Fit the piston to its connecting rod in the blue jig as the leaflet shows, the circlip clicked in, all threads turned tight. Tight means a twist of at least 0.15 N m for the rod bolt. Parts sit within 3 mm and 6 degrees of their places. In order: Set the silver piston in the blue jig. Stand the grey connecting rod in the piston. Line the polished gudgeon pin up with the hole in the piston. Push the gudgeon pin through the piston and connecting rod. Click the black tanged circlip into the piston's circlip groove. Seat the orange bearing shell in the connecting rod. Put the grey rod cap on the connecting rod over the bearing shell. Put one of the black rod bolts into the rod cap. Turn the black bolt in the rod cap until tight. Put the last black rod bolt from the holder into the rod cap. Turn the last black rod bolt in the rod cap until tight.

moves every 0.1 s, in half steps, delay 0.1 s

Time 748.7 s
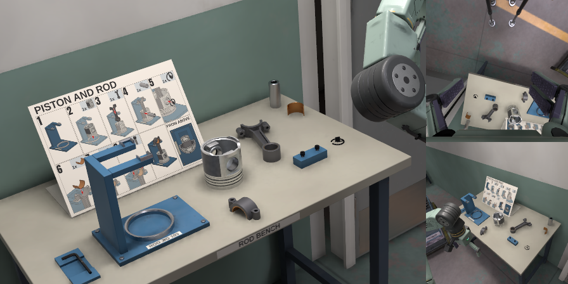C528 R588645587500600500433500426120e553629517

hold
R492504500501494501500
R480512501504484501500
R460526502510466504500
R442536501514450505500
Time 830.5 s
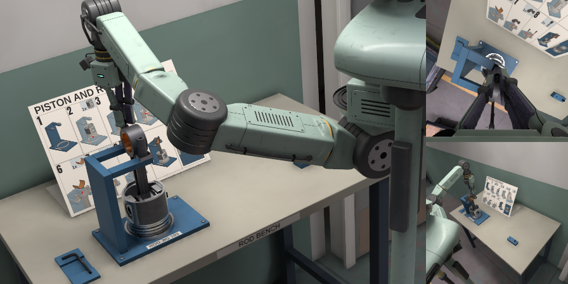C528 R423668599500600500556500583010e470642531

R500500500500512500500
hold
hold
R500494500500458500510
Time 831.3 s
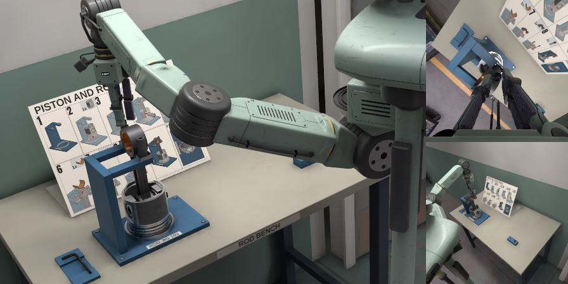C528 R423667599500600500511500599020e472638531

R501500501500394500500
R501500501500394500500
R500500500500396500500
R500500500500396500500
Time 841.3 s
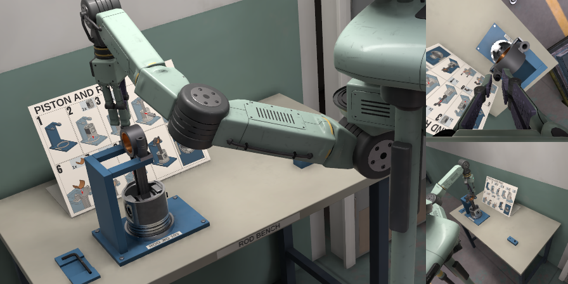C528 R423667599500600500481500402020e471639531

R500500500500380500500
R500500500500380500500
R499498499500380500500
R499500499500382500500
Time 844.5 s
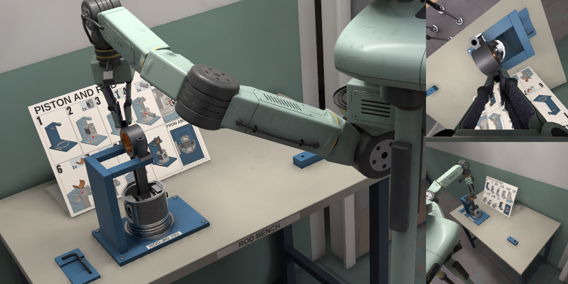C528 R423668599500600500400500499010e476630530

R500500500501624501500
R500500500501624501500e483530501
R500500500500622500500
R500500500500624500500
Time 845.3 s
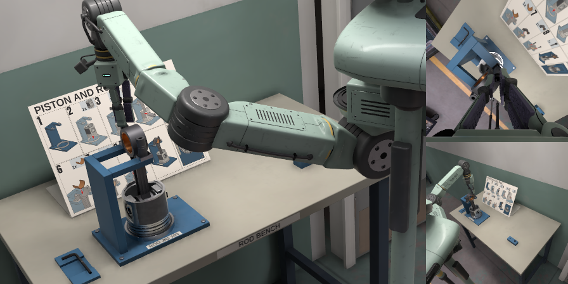C528 R423668599500600500520500598010e471640530

R500500500500578500500
R500502500500530500500
R500500500501462499500
R500498500501408499500
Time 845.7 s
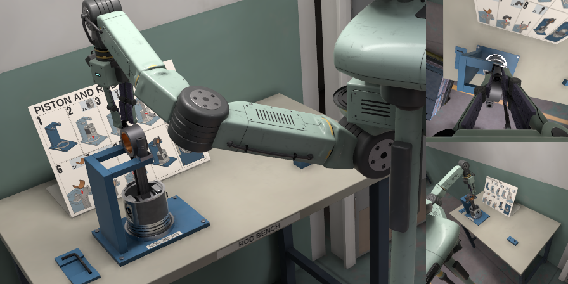C528 R423668599500600500567500574020e471640530

R500496500500380500500
R500498500500376500500
R501500501500380500500
R503500500500378500500
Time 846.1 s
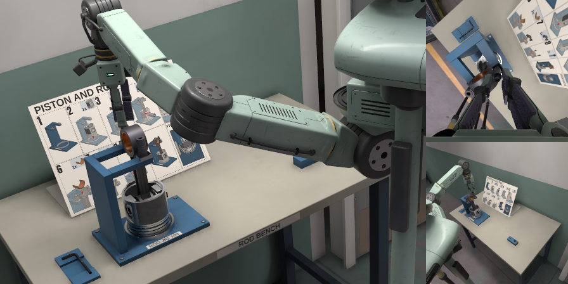C528 R423668599500600500491500600020e473636530

R501500499500376500500
R500500500500376500500e511480502
R499500501501376499500e503496503
R500500503501376499500
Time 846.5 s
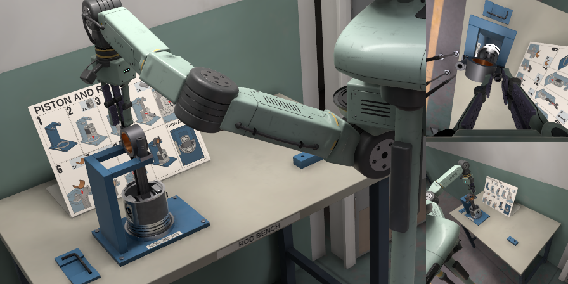C528 R423668599500600500417500555020e476631530

R500502500500378500500
R500500500500384500480
R500500500500420500500e506488503
R500500500500472500500
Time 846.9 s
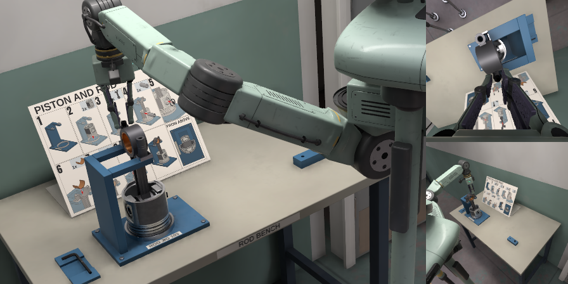C528 R423668599500600500403500475016e478627530

R500500500500538500500
R500500500500592500500
R500500500500620500500
R500500500500624500500
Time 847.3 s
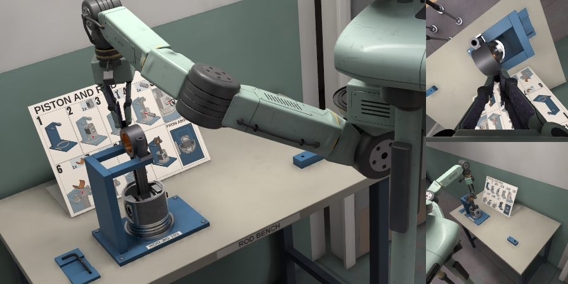C528 R423668599500600500401500511010e477629530

R500500500500622500500
R500500500500624500500
R500500500500622500500
R500500500500620500500
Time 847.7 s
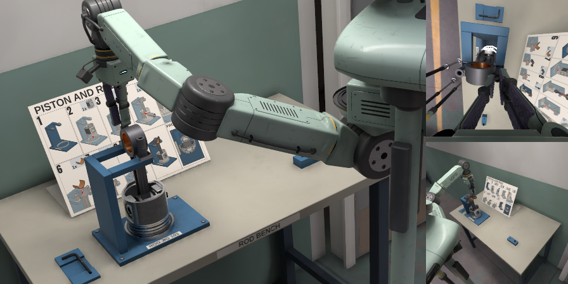C528 R423668599500600500445500584009e474635530

R500500500501624499500
R500500500501624499500
R500500500500622500500
R500500500500616500511
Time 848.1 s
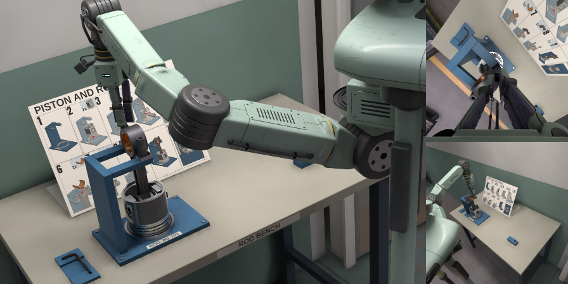C528 R423668599500600500530500595009e472639530

R500500500500578500500e497506500
R501500499501528499500
R501500499500462500500
R500498500500408500500
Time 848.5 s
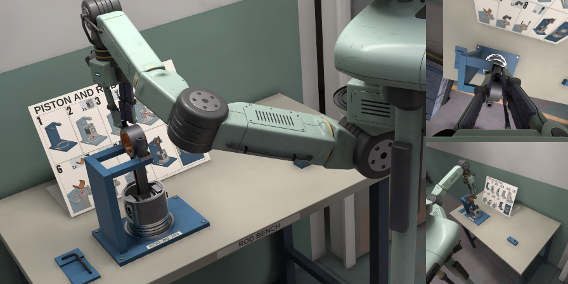C528 R423668599500600500567500574020e471641530

R501498501500382500500
R500498500500376500500
R500500500500376500500
R501500501500378500500
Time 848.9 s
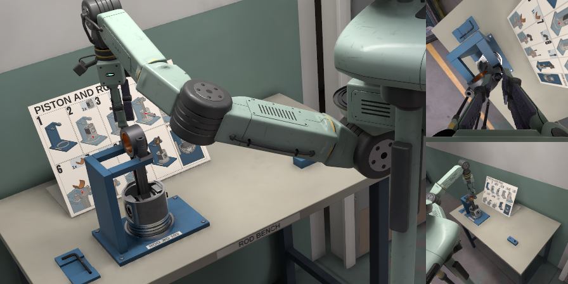C528 R423668599500600500491500600020e473637530

R501500501500376500500
R501500501500378500500
R500500500500374500500e510484498
R500500500500378500500e501498499
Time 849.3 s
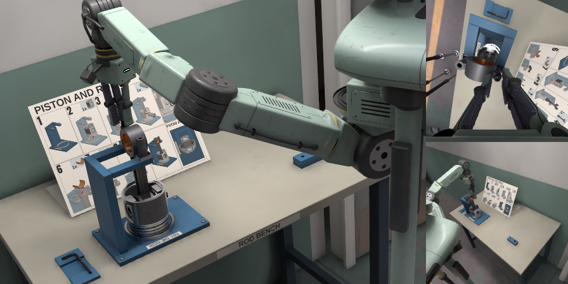C528 R423668599500600500417500556020e475631530

R500500500501376501500
R499502501500384500500
R500500500500426500500
hold
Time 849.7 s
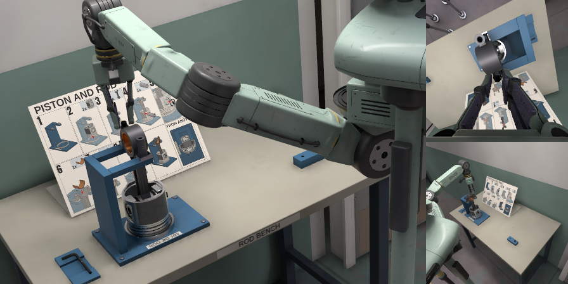C528 R423668599500600500403500476020e477629530

hold
R500500500501500499500
hold
R500500500500500500500
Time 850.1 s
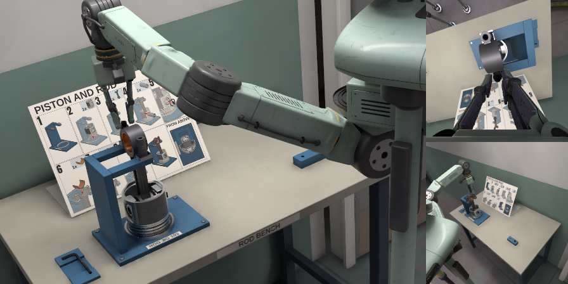C528 R423668599500600500404500471020e477628530

R500500500500500500480
R500500500500496500500
R500500500500500500500
R500500500500542500500
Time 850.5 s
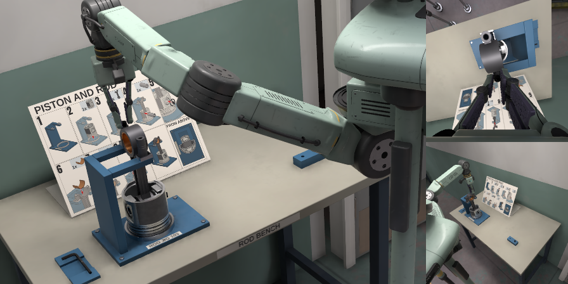C528 R423668599500600500405500470013e477628530

R500500500500590500500
R500500500500616500500
R500500500501624501500
R500500500501624501500
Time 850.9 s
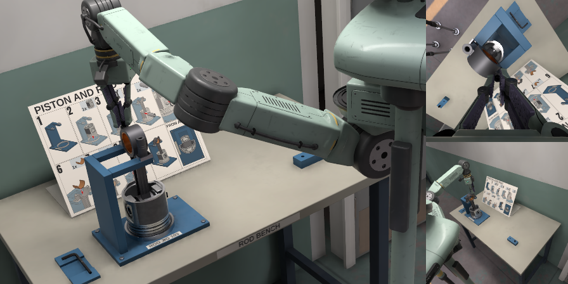C528 R423668599500600500405500532010e476631530

R500500500500624500500
R500500500500620500500e486530501
R500500500500622500500
R500500500500624500500
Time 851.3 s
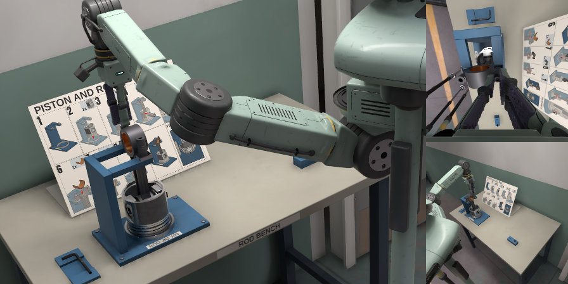C528 R423668599500600500465500594010e473637530

R500500500500622500500
R500500500501622499500e496510502
R500500500501616499510e501498499
R500500500500580500500
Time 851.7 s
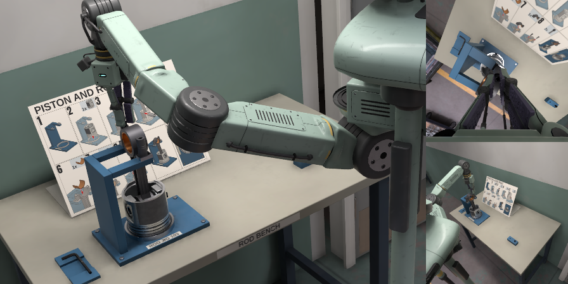C528 R423668599500600500550500587010e471641530

R500500500500530500500
R500500500500462500500
R500498500500408500500
R501498499500382500500
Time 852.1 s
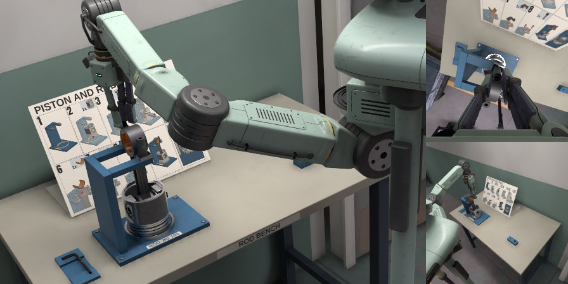C528 R423668599500600500561500579020e471640530

R503498500500378500500
R501500501500376500500
R501500501500376500500
R500500500500376500500
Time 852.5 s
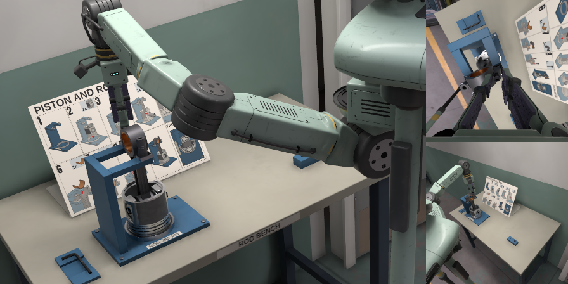C528 R423668599500600500480500598020e474635530

R500500500500378500500e511482500
R500500500500378500500e503498500
R500500500500376500500
R499502501500378500500
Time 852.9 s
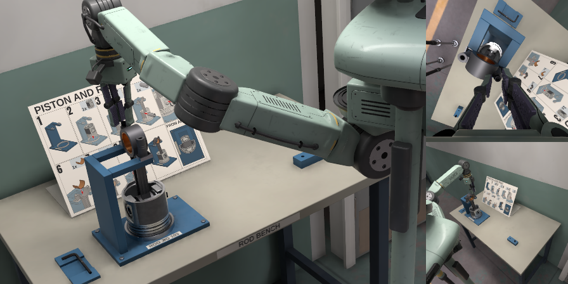C528 R423668599500600500411500545020e476631530

R500500500500384500480
R500500500500424500500
R500500500500472500500
R500500500501538501500
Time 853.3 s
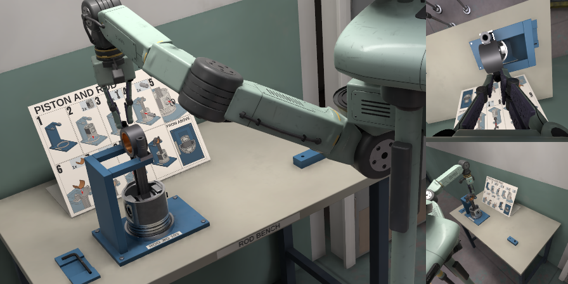C528 R423668599500600500405500470011e478627531

R500500500501592501500
R500500500500616500500
R500500500500622500500e480534498
R500500500500622500500
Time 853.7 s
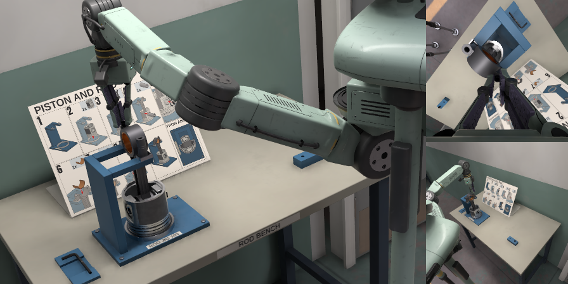C528 R423668599500600500405500533010e476630530

R500500500500622500500
R500500500500624500500
R500500500500624500500
R500500500500622500500
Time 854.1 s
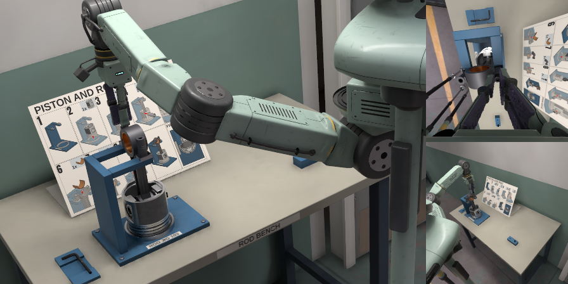C528 R423668599500600500465500594010e473636530

R500500500500624500500
R500500500501624499500
R500500500501616499510
R501500499500580500500e499504499
